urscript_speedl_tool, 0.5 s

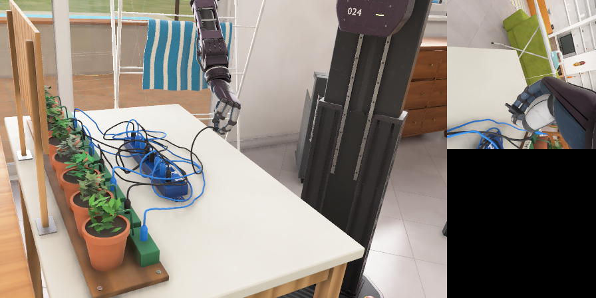R 25 383 998, -27 91 -31, 73 -1 -69, 9, tips 12 29 104, 20 50 105, 5 50 105, -8 36 47, -18 35 42. Base. Camera 536, 4 40 92, 100 -9 0

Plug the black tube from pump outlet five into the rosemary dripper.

speedl(in_tool([0.015, -0.065, -0.023, -0.18, -0.65, -0.21]), a=5)
rq_move(255)
set_thumb([0.000, -0.004, 0.004])
set_index([0.000, 0.005, 0.002])
set_middle([0.001, 0.004, 0.002])
set_ring([0.000, 0.000, 0.000])
set_little([0.000, 0.000, 0.000])
set_base([0.000, 0.000, 0.000])
